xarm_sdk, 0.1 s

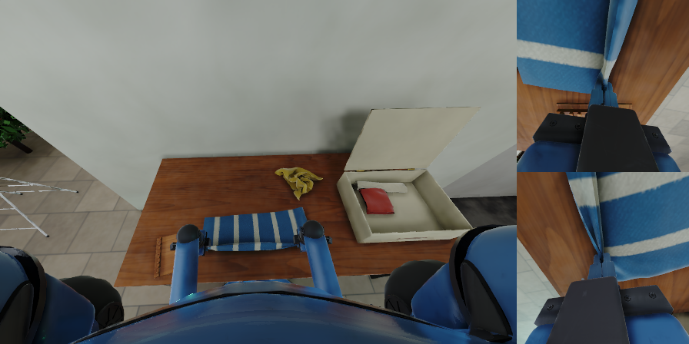R 306 -207 24, 4 0 -100, 100 0 4, 5. L 308 236 24, 4 0 -100, -100 0 -4, 6. Base. Camera 105 -3 873, 60 -2 -80, -4 -100 0
right.set_servo_cartesian([305.7, -207.5, 24.1, 177.6, 0.1, 90.2])
right.set_gripper_position(46)
left.set_servo_cartesian([307.8, 236.0, 23.9, -177.9, -0.2, -89.7])
left.set_gripper_position(56)
base.move(0.0, 0.0, 0.0)

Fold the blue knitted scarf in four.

right.set_servo_cartesian([306.9, -207.6, 21.7, 177.6, 0.2, 90.2])
right.set_gripper_position(0)
left.set_servo_cartesian([308.6, 236.1, 21.0, -177.9, -0.2, -89.7])
left.set_gripper_position(59)
base.move(0.1, 0.0, 0.0)
